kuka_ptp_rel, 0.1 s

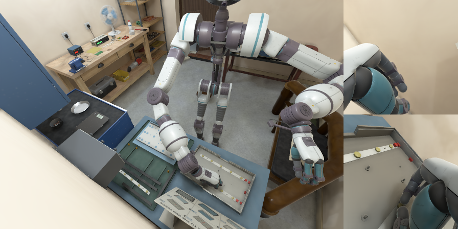R joints 66 13 -80 62 97 -46 -67, 714 152 5, 13 11 -98, -9 99 10, 0, tips 24 47 132, 27 74 135, 9 55 82. L joints 25 72 -24 123 8 -63 73, 664 472 329, 50 20 -84, -79 -29 -54, 14, tips 22 -41 153, 30 -75 155, 6 -76 155. Torso joints 564. Base. Camera 1038 142 992, -59 -33 -74, -38 92 -10

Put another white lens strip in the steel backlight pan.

R: PTP_REL {A1 0.03, A2 0.06, A3 -0.11, A4 0.10, A5 0.06, A6 0.05, A7 0.07}
L: PTP_REL {A1 -0.05, A2 0.01, A3 -0.01, A4 0.01, A5 -0.02, A6 0.00, A7 0.03}
L: GRIP(14.6)
